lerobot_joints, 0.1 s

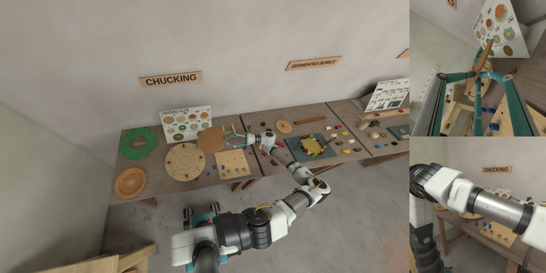R joints 41 76 -59 91 -13 59 -107, 551 -242 174, 26 95 -18, -5 -17 -98, 0, tips 0 -10 198, 4 3 199, -3 3 198. Torso joints 329. Base. Head -10 58. Camera 89 -24 1005, 52 -9 -85, -17 -98 -1
{"j1.pos": 40.8, "j2.pos": 75.8, "j3.pos": -59.3, "j4.pos": 91.1, "j5.pos": -13.0, "j6.pos": 58.9, "j7.pos": -107.3, "grip.pos": 0, "thumb_x.pos": 0.0, "thumb_y.pos": -10.1, "thumb_z.pos": 198.4, "index_x.pos": 3.9, "index_y.pos": 2.5, "index_z.pos": 198.6, "middle_x.pos": -3.3, "middle_y.pos": 3.1, "middle_z.pos": 198.4, "t1.pos": 329.3, "forward.pos": 0.0, "left.pos": 0.0, "turn_left.pos": 0.0, "pan.pos": -10.0, "tilt.pos": 58.0}

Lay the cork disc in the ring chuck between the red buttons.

{"j1.pos": 41.8, "j2.pos": 71.8, "j3.pos": -60.2, "j4.pos": 95.9, "j5.pos": -17.8, "j6.pos": 55.5, "j7.pos": -104.5, "grip.pos": 21, "thumb_x.pos": 0.0, "thumb_y.pos": 14.8, "thumb_z.pos": 188.4, "index_x.pos": -27.1, "index_y.pos": -15.5, "index_z.pos": 181.6, "middle_x.pos": 26.7, "middle_y.pos": -14.9, "middle_z.pos": 181.4, "t1.pos": 329.3, "forward.pos": 0.0, "left.pos": 0.0, "turn_left.pos": 0.0, "pan.pos": -9.9, "tilt.pos": 58.0}
